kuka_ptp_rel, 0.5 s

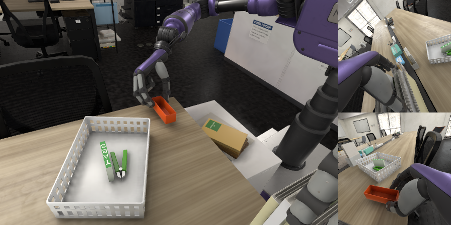R joints 53 72 -57 109 76 -30 54, 791 -398 52, 9 66 -74, 99 -12 1, 44, tips 27 44 218, 42 114 219, 11 114 219, -18 75 98, -39 73 89. L joints 96 32 -57 92 57 -99 48, 891 243 373, 0 0 -100, -100 0 0, 168, tips 26 19 216, 37 -182 218, 7 -183 219, -22 -184 213, -49 -181 180. Torso joints 312. Camera 1182 228 589, -46 -62 -63, -83 55 6

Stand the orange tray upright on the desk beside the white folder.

R: PTP_REL {A1 -1.08, A2 -0.43, A3 -0.36, A4 -0.69, A5 -0.51, A6 1.24, A7 -0.45}
R: GRIP(29.3)
L: PTP_REL {A1 0.01, A2 -0.06, A3 -0.03, A4 -0.08, A5 -0.03, A6 0.01, A7 -0.03}
